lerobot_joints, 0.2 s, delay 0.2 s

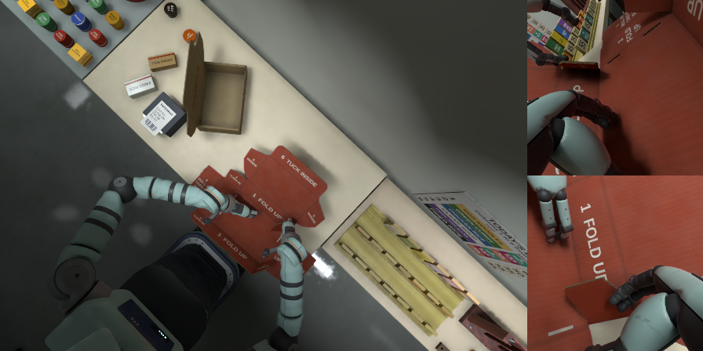R joints 60 32 -37 82 87 -106 40, 554 -122 866, -26 -21 -94, 74 58 -33, 50, tips 13 8 104, 17 69 105, 3 71 105. L joints 54 38 -56 92 79 -59 8, 504 45 794, 1 -2 -100, -45 89 -2, 76, tips 13 5 104, 18 -84 105, 3 -84 105. Torso joints 229. Base. Camera 589 11 2084, 5 6 -100, 70 -71 0
{"right_j1.pos": 59.8, "right_j2.pos": 31.9, "right_j3.pos": -37.3, "right_j4.pos": 82.1, "right_j5.pos": 87.2, "right_j6.pos": -106.1, "right_j7.pos": 39.9, "right_grip.pos": 62, "right_thumb_x.pos": 12.5, "right_thumb_y.pos": 8.0, "right_thumb_z.pos": 104.3, "right_index_x.pos": 17.2, "right_index_y.pos": 69.5, "right_index_z.pos": 104.9, "right_middle_x.pos": 3.3, "right_middle_y.pos": 71.0, "right_middle_z.pos": 104.9, "left_j1.pos": 54.2, "left_j2.pos": 38.2, "left_j3.pos": -56.1, "left_j4.pos": 92.1, "left_j5.pos": 79.1, "left_j6.pos": -59.2, "left_j7.pos": 8.1, "left_grip.pos": 95, "left_thumb_x.pos": 12.7, "left_thumb_y.pos": 5.0, "left_thumb_z.pos": 104.1, "left_index_x.pos": 17.8, "left_index_y.pos": -83.9, "left_index_z.pos": 105.3, "left_middle_x.pos": 3.3, "left_middle_y.pos": -83.8, "left_middle_z.pos": 105.1, "t1.pos": 228.9, "forward.pos": 0.0, "left.pos": 0.0, "turn_left.pos": 0.0}

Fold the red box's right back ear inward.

{"right_j1.pos": 61.6, "right_j2.pos": 33.2, "right_j3.pos": -37.2, "right_j4.pos": 83.2, "right_j5.pos": 90.7, "right_j6.pos": -109.1, "right_j7.pos": 42.8, "right_grip.pos": 62, "right_thumb_x.pos": 12.6, "right_thumb_y.pos": 7.7, "right_thumb_z.pos": 104.3, "right_index_x.pos": 17.5, "right_index_y.pos": 70.3, "right_index_z.pos": 104.6, "right_middle_x.pos": 3.5, "right_middle_y.pos": 70.4, "right_middle_z.pos": 105.3, "left_j1.pos": 54.1, "left_j2.pos": 37.4, "left_j3.pos": -56.8, "left_j4.pos": 90.5, "left_j5.pos": 79.4, "left_j6.pos": -59.3, "left_j7.pos": 7.1, "left_grip.pos": 100, "left_thumb_x.pos": 11.2, "left_thumb_y.pos": 6.1, "left_thumb_z.pos": 104.3, "left_index_x.pos": 17.8, "left_index_y.pos": -83.9, "left_index_z.pos": 105.3, "left_middle_x.pos": 4.3, "left_middle_y.pos": -93.4, "left_middle_z.pos": 105.2, "t1.pos": 228.2, "forward.pos": 0.0, "left.pos": 0.1, "turn_left.pos": 0.0}
